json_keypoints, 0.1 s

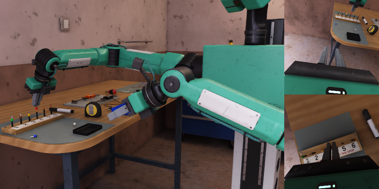R 488 -740 928, 0 -50 -86, -100 -1 1, 4. L 560 -230 976, 15 -86 -50, -99 -17 0, 22. Camera 1104 266 1179, -79 -59 -19, -60 80 0
{"right": {"points": [488.0, -680.0, 1031.9, 499.7, -740.2, 928.0, 475.6, -740.4, 928.2]}, "left": {"points": [542.9, -127.7, 1036.0, 539.9, -233.8, 976.3, 580.8, -226.9, 976.3]}}

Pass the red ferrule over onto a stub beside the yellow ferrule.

{"right": {"points": [487.8, -680.9, 1021.3, 497.5, -741.0, 917.4, 477.5, -741.2, 917.6]}, "left": {"points": [543.0, -127.8, 1035.9, 539.9, -233.8, 976.2, 580.9, -226.9, 976.2]}}
